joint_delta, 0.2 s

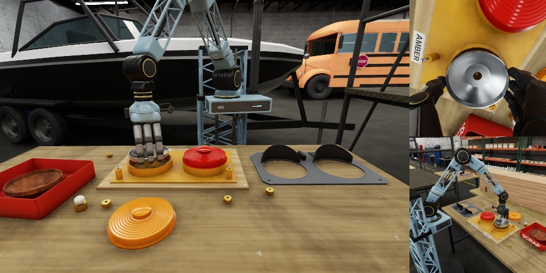R joints 39 33 1 108 0 37 -51, 559 -392 71, 2 0 -100, 98 22 2, 135, tips 0 -80 177, 30 73 179, 0 78 178, -30 73 179. Torso joints 528. Base. Camera 1264 -262 341, -95 10 -31, 11 99 -1

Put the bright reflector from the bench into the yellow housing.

R500503500503500494500485t500513502i500495501m500487502r500496501 B500500500
